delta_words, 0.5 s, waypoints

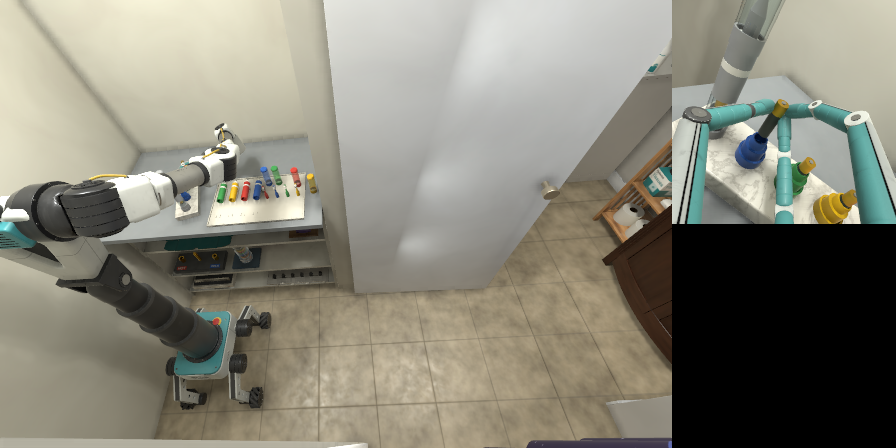R -769 880 904, -84 20 -50, -52 -1 86, 8, tips 0 -17 201, 6 4 199, -6 4 199. Base. Camera 998, -8 81 59, 100 9 0

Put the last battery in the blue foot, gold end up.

R right 1 down 8 away 2 tipnear 1 cw 1 tipleft 1 close 8t500515495i498490497m502490498
